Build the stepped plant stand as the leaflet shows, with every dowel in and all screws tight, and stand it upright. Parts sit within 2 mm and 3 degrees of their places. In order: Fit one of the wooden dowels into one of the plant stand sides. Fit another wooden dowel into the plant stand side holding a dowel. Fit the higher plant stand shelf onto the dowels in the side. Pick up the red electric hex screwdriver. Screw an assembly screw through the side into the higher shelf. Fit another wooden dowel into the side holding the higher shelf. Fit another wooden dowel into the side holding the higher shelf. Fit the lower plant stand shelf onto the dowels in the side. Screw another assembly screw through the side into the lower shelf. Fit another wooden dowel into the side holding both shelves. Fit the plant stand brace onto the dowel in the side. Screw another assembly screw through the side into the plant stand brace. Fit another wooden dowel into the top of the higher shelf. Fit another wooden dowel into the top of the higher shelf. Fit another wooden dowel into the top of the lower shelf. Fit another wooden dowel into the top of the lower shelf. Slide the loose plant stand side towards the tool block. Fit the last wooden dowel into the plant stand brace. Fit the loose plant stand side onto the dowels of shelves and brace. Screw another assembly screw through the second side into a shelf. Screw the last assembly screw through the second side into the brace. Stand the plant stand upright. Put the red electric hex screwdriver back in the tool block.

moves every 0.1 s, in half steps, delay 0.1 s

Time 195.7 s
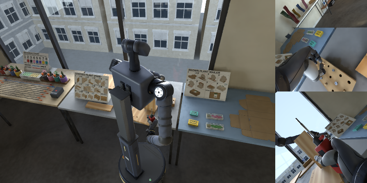C542 R500820517457494590588474540000t524533625i521547612m506533595r492533595l474544604e525771425 L550830581500600500430500572000t518465606i519447608m507457568r490459560l479460555e465748607

hold
L481474511500490500500
L458450524499478498500
L441436534499470498500
L433434536500466500500
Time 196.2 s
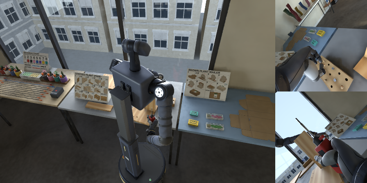C542 R501820517457494590588474540000t524533625i521547612m506533595r492533595l474544604e525770425 L546825584500600500425500566000t518465606i519447608m507457568r490459560l479460555e458744611

L434438538500464500500t500496499
L434448538498464501500t500496498i501504498m500499499r500499499l500500499
L434458538498464501500m500499498r500499498
L434466538500464500500t500495498i501505498l500499498
L431474537500464500500m500500497r500499498
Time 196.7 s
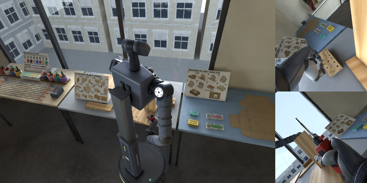C542 R501820517457494590588474540000t524533625i521547612m506533595r492533595l474544604e525771425 L526809595500600500406500535000t518465606i519447608m507456567r490458559l478460554e428732618

L432482539498464501500e426470493
L434494538499464503500t500496498i500504498
L434502538501466502500
L434512538500466500500t501497498i501503498m500500501
L434518538500466500500r500501501
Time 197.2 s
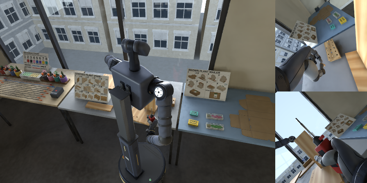C542 R500820518457494590588474540000t524533625i521547612m506533595r492533595l474544604e525770425 L510806604500600500400500506000t517465606i519447609m507456564r490457558l478459552e413727615

L443520533500470500500m500500502l501501501
L456518525500476500500m500500502r500501502l501501502
L477512513500486500500t500497499m500500502
L494506505
hold
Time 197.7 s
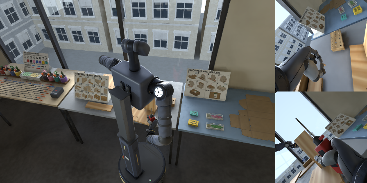C542 R500820518457494590588474540000t524533625i521547612m506533595r492533595l474544604e525770425 L496810612501600500402500481000t518465606i520447608m507456567r490459560l479460554e402724611

hold
B499500501
B490500511
B476499528
L493496494 B466498545
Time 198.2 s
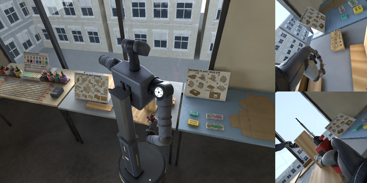C542 R499820517456494590588474541000t524533625i521547612m506533595r492533595l474544604e523770423 L495811611500600499402500481000t518465606i520447608m507456567r490458560l479460554e396724606

B465498549
B474499535
hold
L516506509
L517508513
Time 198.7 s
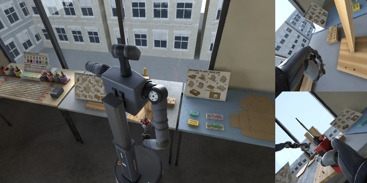C542 R486819508446494584582473550000t524533625i521547612m506533595r492533595l474544604e523770421 L470809601501600501405501469000t518465606i520447608m507456567r490458560l479460554e377724589

hold
hold
hold
hold
hold
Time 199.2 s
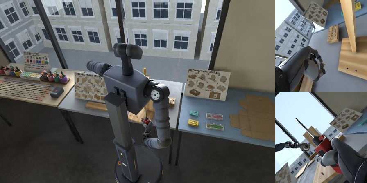C542 R487819509447494584582473550000t524533625i521547612m506533595r492533595l474544604e523770420 L471810602501600500405501470000t518465606i520447608m507456567r490458560l479460554e378724590

hold
hold
L487494466500492500500
L474488433500484500500
L467496412500480500500
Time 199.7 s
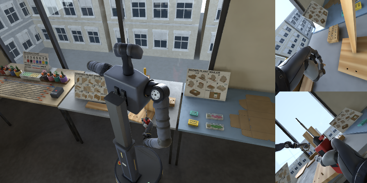C542 R488820510447494584582474550000t524533625i521547612m506533595r492533595l474544604e523770420 L472810600500600500405500468000t518465606i520447608m507456567r490458560l479460554e377724589

L465508408500478500500
L468524409500476500500t501496498
L469536413500478500500t501495498i500504498
L470550415500480500500m500500499r499500499l500499499
L472558421500480500500m500500498r499499498e498554461
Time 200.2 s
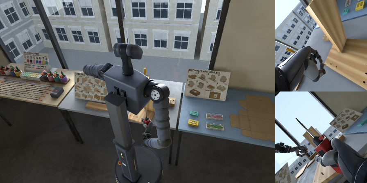C542 R488820509447494584582474550000t524533625i521547612m506533595r492533595l474544604e523770420 L463814576500600500414500449000t518465606i519447609m507456567r490458560l479460554e370729580

L473566425500482500500t501497498i501503498m500500499r500500499e503558457
L475572430501482502500m500500501e503558453
L476576434501484502500r500501501l500501501
L478578440500486500500
L481568449500488500500
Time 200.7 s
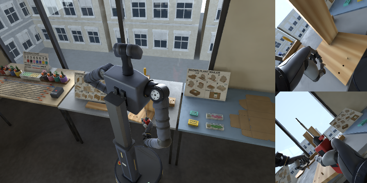C542 R488820509447494584582474550000t524533625i521547612m506533595r492533595l474544604e523770420 L455834555500600500425500434000t519465606i520447608m507456567r490459559l478459554e371747564

L486554463500490500500
L493530479
hold
L500500500
hold
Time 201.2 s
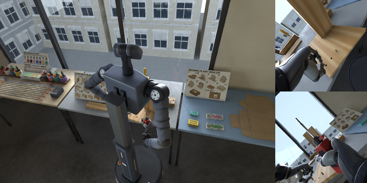C542 R487820509447494584582474550000t524533625i521547612m506533595r492533595l474544604e523770420 L453843548500600500428500430000t519465606i520447608m507456567r490459560l478460554e372752559

hold
L500510500504500499500t500495498i500504498m500500501r500500501l501500501
L498520501507500496500t500491495i501508495
L498520501t501485492i502513492m500500499r500499499l501500499
L500514500t501484491i503514490m500500497r500499498l500499498
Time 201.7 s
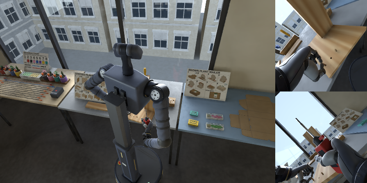C542 R487820509447494584582474550000t524533625i521547612m506533595r492533595l474544604e523770420 L452846548502600503428503430000t518465606i519447608m507456568r490459561l479460555e372754557

L500508500t502484491r500499497
Li503515490m500500497r500499497l500499498
Lt502481488i504518487m500499498l500499498
Lt503478485i505520484
Lt504474481i506523480
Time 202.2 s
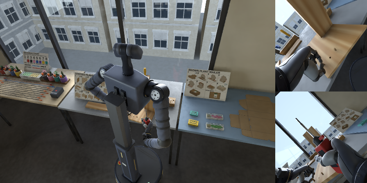C542 R487820509447494584582474550000t524533625i521547612m506533595r492533595l474544604e523770420 L453847548502600503428504430000t518465607i519447609m507455564r490457557l478458552e373754557

L499506503t504471478i507525477m500500499r500499499
L499512503t504469475i507527474
L499514503
L499516503
L499518503
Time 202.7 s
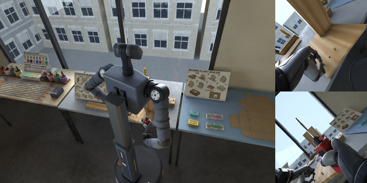C542 R487820509447494584582474550000t524533625i521547612m506533595r492533595l474544604e523770420 L453848548502600503428504430000t518464606i519446609m507455563r490457556l478458551e373755556

L499520503e509508501
L499524503
L501526504t504471477
L501526504
L501500504
